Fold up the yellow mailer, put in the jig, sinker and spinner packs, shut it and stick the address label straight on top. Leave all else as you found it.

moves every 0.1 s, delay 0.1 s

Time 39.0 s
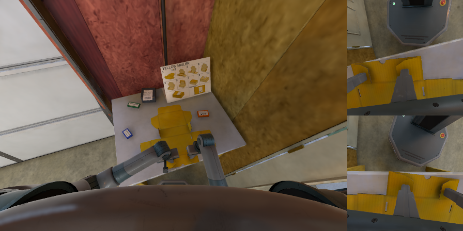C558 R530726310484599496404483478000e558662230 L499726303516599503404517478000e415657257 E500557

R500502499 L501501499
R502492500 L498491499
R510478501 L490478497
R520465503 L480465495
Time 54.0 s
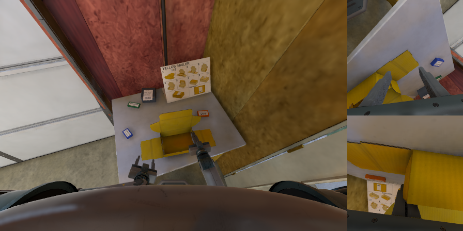C558 R534716351482542589402500480002e565659214 L459706302487575565406469517076e385645244 E500557

hold
hold
L501500502
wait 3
R500508500 L497501498502497499500
R500507500 L493503496504493499500
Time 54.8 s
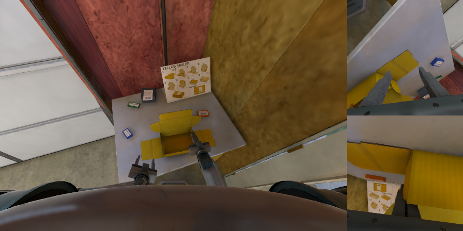C558 R534716351482542589402500480002e565659214 L459706302487575565406469517076e385646244 E500557

L488505492507488498500
R501507500501500501500 L485506490509485497500e507504479
R502506500500500504500 L483506488511483497500e508505477
R503506500499501508500 L482508487511482497500e509505477
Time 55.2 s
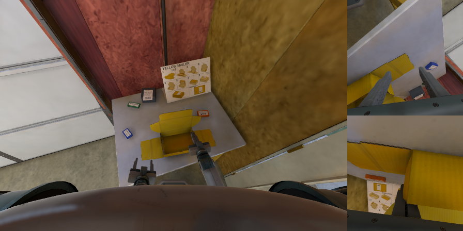C558 R534716351482542589402500480002e565659214 L456708299481571568404471503076e387646239 E500557

R505506500498500512500 L480518488510484497500e509504478
R505506500498500513500 L479529491508486497500e508503483
R504507500499500510500 L481535494e505502489
L486534498503496499500e504502496
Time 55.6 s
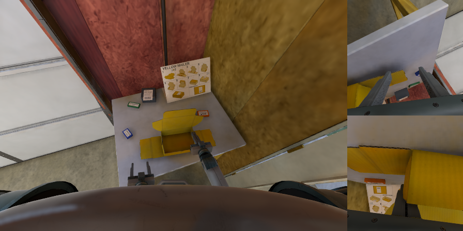C558 R535716351477542588403488480002e571659215 L449715296470563571405475482076e389648232 E500557

L489525508e501501504
L492515519e500501512
L493506528
L495500530
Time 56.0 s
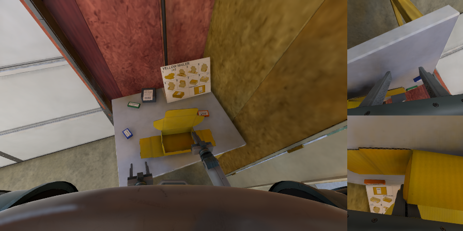C558 R536716351476542588403486480002e575659216 L445723299469562572405476480076e390648232 E500557

R499506499501501497500 L499494524500500497500
R497507499502501493500 L505489515500500494500
R496507499503501490500 L511485507499500489500
R496507498503501489500 L516483504497499485500
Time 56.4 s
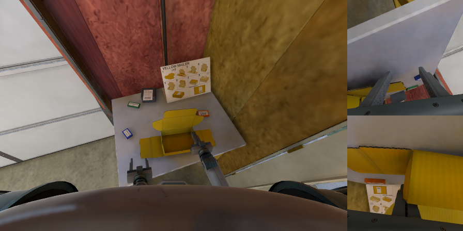C558 R535716351478542588402491480002e572659215 L445721306471563572404479480076e388648236 E500557

R497507499502500492500 L521483504494499481500e485491506
R498507499 L524483504492499479500e485490509
L530482504492500479500e487491511
L534481506491500480500e492494513
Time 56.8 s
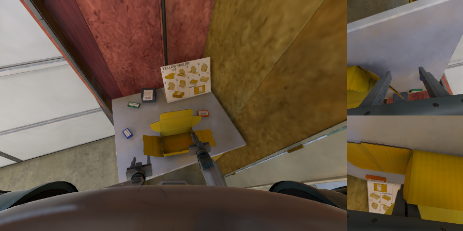C558 R535716351482542589402499481002e565659214 L450716307483571568402496480076e384645237 E500557

L535478510489500485500e501500521
L532474516487501491500e510505531
L529470521485501497500e518508540
L527470522484501500500e525510546
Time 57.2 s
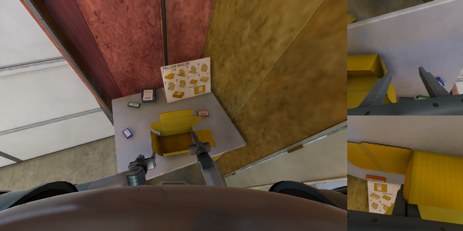C558 R535716351483542589402500481002e564659214 L462708310497582558403512479076e383644244 E500557

L526473521482502502500
L527478521481502504500
L528487519481501506500
L530496518482500507500
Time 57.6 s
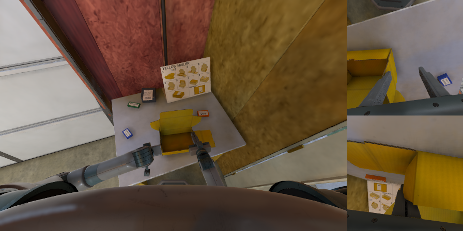C558 R534716351482542589402500481002e565659213 L470700317496591540402505479076e392647259 E500557

L531506515485500509500
R500506499500500500500 L531514513488500510500
L527522511492500509500
L522527508493499507500
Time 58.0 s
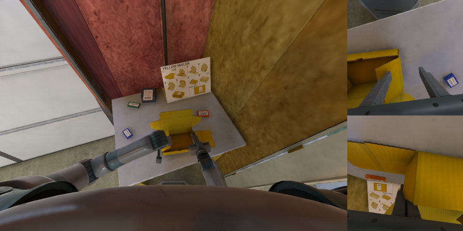C558 R534716351482542589402500480002e565659213 L479702322487596524402492480076e409651272 E500557

L514531507493499504500e525502511
L508531508492499501500
L501530510491499498500
L496529511489498497500
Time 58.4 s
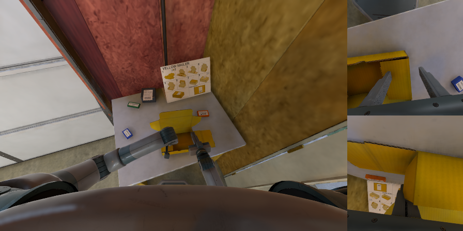C558 R534717351482542589402500480002e564659213 L483712325483597516403486480076e419652277 E500557

L491526511488498497500
L490523510489498497500
L492515507
L495508503496499499500
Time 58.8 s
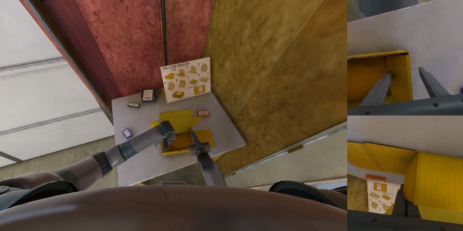C558 R534717350482542589402500480002e564659213 L481720328486599502403487480076e420651280 E500557

hold
hold
hold
L497500500501503501460
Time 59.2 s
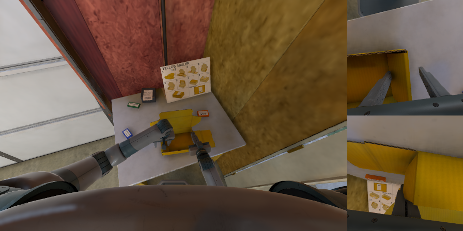C558 R534717350482542589402500480002e564659213 L481722329487599500403487480076e420651280 E500557

L495501499500506502460
L495501499500506504460
L495502499499503505474
hold
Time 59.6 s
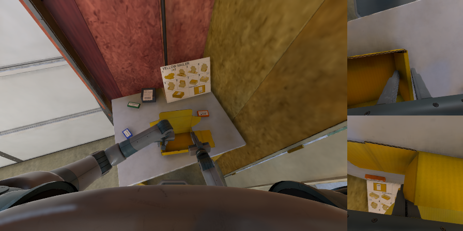C558 R534717350482542589402500480002e564659213 L480721329486599501402486485026e419651281 E500557

hold
hold
hold
hold
R500506499500500500540
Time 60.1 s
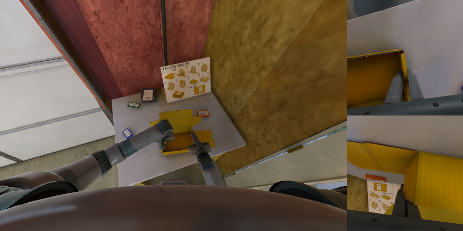C558 R534717351482541589402500480002e565659213 L479722330485599501402485485014e419650282 E500557

R500506499500500500540
R500506499500500500540
R500502500500500500534
R500500500
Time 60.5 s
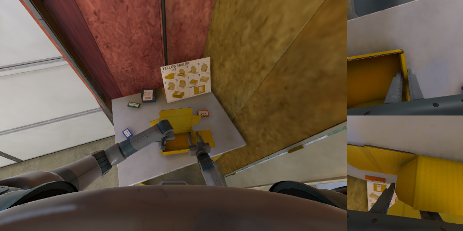C558 R534718350482542589402500480056e564659213 L479722329485599501402485485014e419650281 E500557

hold
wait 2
Re503500501
R500499500501501500500
R498499500502502500500
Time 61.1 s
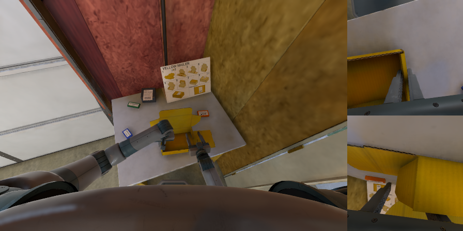C558 R534718350482542589402500480076e564659213 L479722329485599501402485485014e419650281 E500557

R497498499503503501500
R495498499503503501500
R492498498503503501500
R485499498
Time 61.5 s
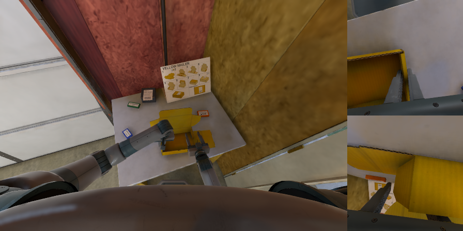C558 R533718350484539591402500483076e560658212 L479722329485599501402485485014e419650281 E500557

R477499496
R471499495
R471499495
R479499496
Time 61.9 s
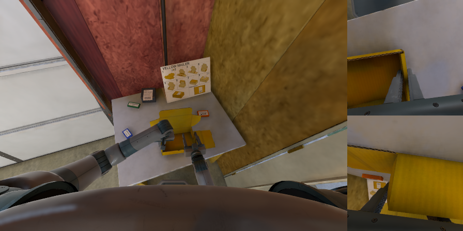C558 R527718349485538591401500484076e551658211 L479722329485599501402485485014e419650281 E500557

R487496496
R493488493
R496477487e505496483
R494465480500498499500e515494474
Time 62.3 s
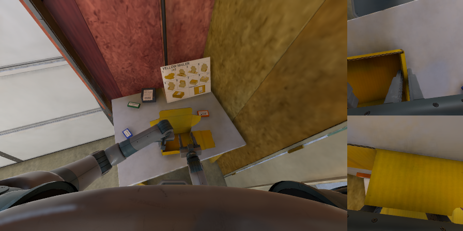C558 R521717348486538591401500485076e546656210 L479722329485599501402485485014e420650281 E500557

R488461473498495499500e526494471
R477468470495490498500e539496479
R467480468493485498500
R461489468491482497500
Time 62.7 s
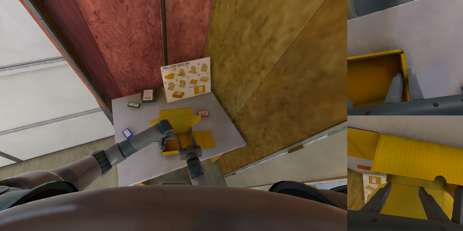C558 R518705340482540590402501480076e553655202 L479722329485599501402485485014e420650281 E500557

R458493468490481497500
R455495468490481497500
R455497471492483498500
R458501480495488499500
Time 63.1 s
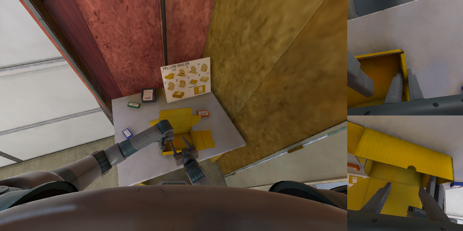C558 R504702330467550580408501461076e568655203 L479722329485599501402485485014e419650281 E500557

R466505489
R478509496
R489513499 L500503498
R497517501 L500505498500500501500
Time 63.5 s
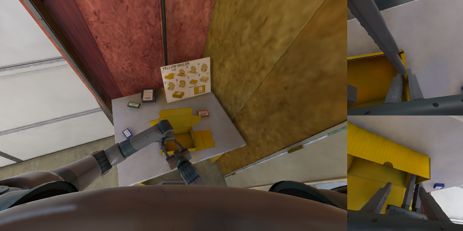C558 R492704325460554574412500452076e568656206 L479722329485599501402485485014e419650281 E500557

R500520502 L500508498500500500500
R501521503 L501511498500500499500
R501520503 L500512498500500499500
L500512498
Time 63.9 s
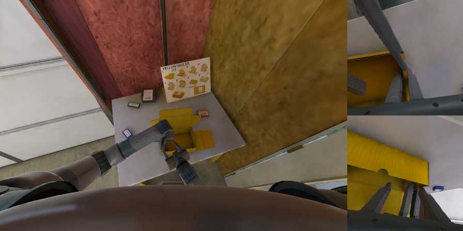C558 R491708326459553574413499452076e567657208 L479722330487599501402487485014e419650281 E500557

R501517503 L501511498500500499500
L502510498500500494500
L502509498500500491500
L502509498500500492500
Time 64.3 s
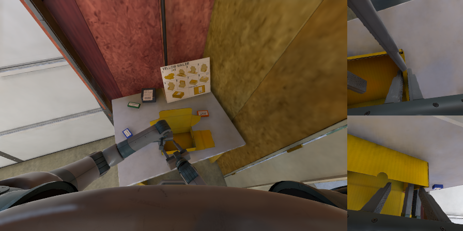C557 R491709327456551574413496451076e568657210 L479723331490599503402491485013e416651281 E500557

hold
hold
R502514503499501493500
hold
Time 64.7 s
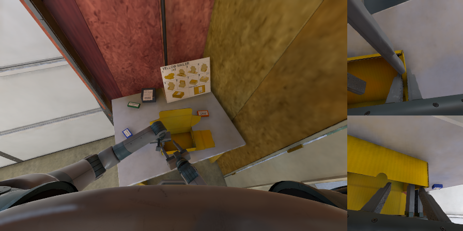C557 R491709326455551574413495451076e569657210 L480724330498600503401498485011e413651278 E500557

L501500500500500500497
hold
hold
R503502501 L500500500500500500497
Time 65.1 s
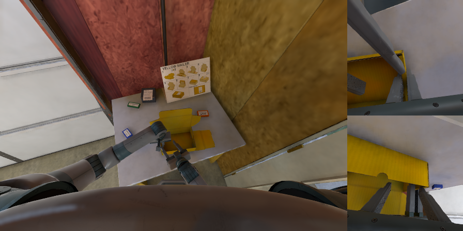C557 R491709326455552573413495451076e569657210 L479725330498600503401498485009e413651277 E500557

R508490499499502493500
R520479497499504492500
R536472494500506493500 L500500500
R552476493500507493500 L500500499500499501500
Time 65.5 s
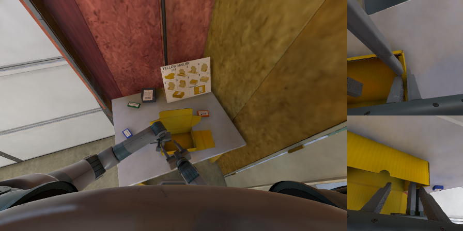C558 R494707325459554573412498452076e570657207 L480724329498600503401499485009e414651276 E500557

R564487492500508493500
R570495494500509493500
R572499494500509493500
R572500495499509493500
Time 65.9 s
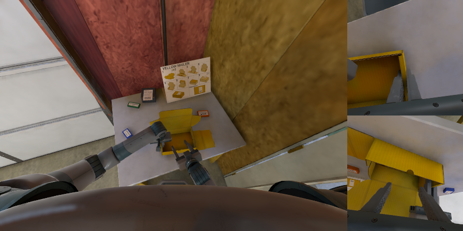C558 R512701323469557576409505459076e576653200 L480724329498600503401499485009e413651276 E500557

R573501494499509493500e527487484
R573501494499510493500e526487485
R573501494499510493500e524487485
R572504494499510493500
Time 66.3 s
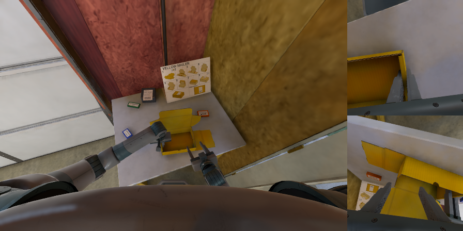C558 R536702322481560578406511468076e585649194 L480724329498600503401499485009e413651276 E500557

R571508494499509493500 L500500500500500500500
R570515494500509493500 L499500500501500496500
R567521494500509493500 L498500499501500492500
R560530496500508494500 L497500499502500488500e476496489
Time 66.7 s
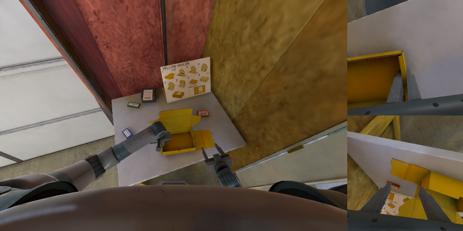C558 R559704321494562578404518478076e593645190 L480724329499600503401500485009e413651276 E500557

R550538497499506495500 L497500499502500487500
R536541500 L498500499501500490500
R523538503
R511527511
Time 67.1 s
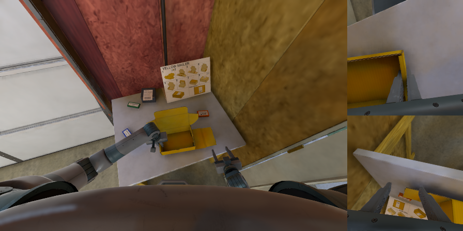C558 R577715320503562578404524485076e594644190 L479724329512599505402513485009e406650272 E500557

R503516520
R498506528
R495500529 L501500499500500500500
R493494521500500503500 L501501499499500504500
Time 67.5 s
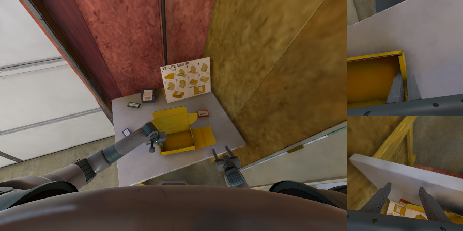C558 R580723326504562578404524485076e593648196 L479724329513599505402514485009e405650272 E500557

R491488512499500506500 L502501499499500508500
R488485503496501510500 L502502499498500512500
R484483499492501513500 L503502499498500513500
R480483496488501516500 L502502499499501510500
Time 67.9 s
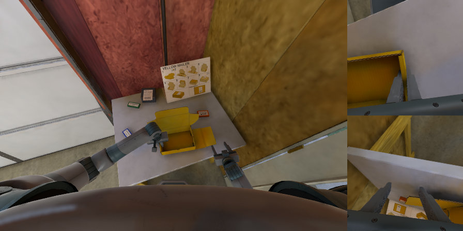C558 R577720331501564577403519486076e596649201 L479724329506600504401507484009e409650274 E500557

R476482494486500517500e542490522
R470482493485500518500 L500502498
R465481493484499517500 L500502498500501501500
R463478497484499511500
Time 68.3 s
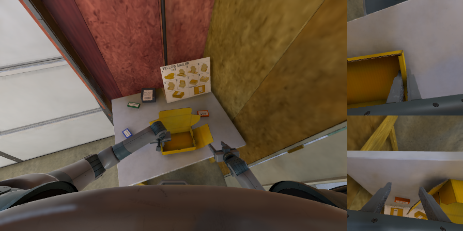C558 R570714330489573567401499485076e607646207 L480724329498600503401499484009e413651277 E500557

R464474504484499504500
R466471509485499498500
R468469512485498495500
R468472512484498492500
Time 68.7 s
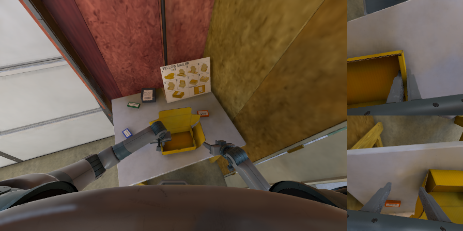C558 R559707330483583553402489486076e609649219 L480724329498600503401499483009e413651277 E500557

R469477511484499490500
R467486509484499489500
R467495507485500488500
R466505505488500487500
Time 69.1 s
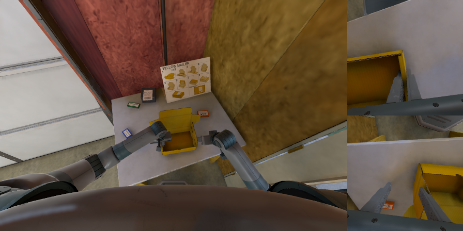C558 R549700333491592537401496486076e600655238 L480724329498600503401499484009e413651276 E500557

R467513503492500487500
R471521502496500488500
R476527502497501491500
R483530503495501494500
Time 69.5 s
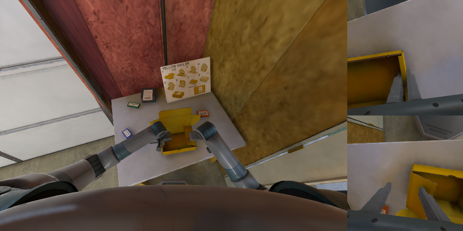C558 R539703334505596527402509485076e586659251 L480724329498600503401499483009e413651276 E500557

R488531506493501497500
R495530509490502499500
R500529512488502500500
R504526513488502499500
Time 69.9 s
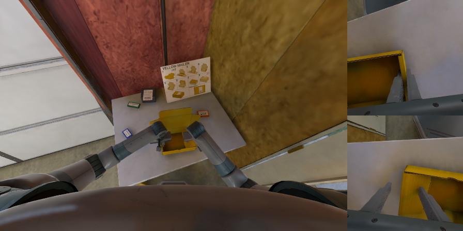C558 R534713336511597520402514485076e578660256 L480724329498600503401499483009e414651276 E500557

R506523512489502499500
R505515508493501499500
hold
hold
